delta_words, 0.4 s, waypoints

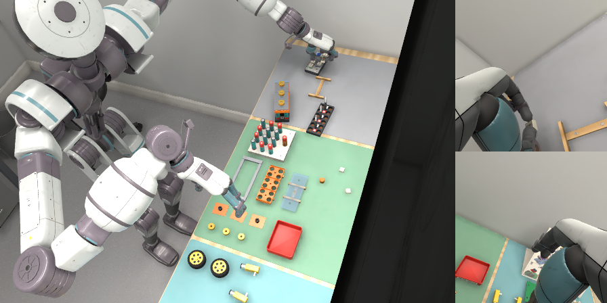R -181 1149 641, 0 100 0, 84 0 -54, 119, tips 21 -14 152, 30 130 154, 6 130 155. L 212 1456 1446, 12 99 10, -97 10 21, 2, tips 24 -42 133, 27 -73 135, 9 -56 79. Base. Camera 1558, -11 82 57, 99 14 0

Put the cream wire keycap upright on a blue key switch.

R right 0 tipaway 0i500500500m500500500 L left 2 down 21 away 84 cw 10 close 2t501493497i501505497m500500500 B500500500
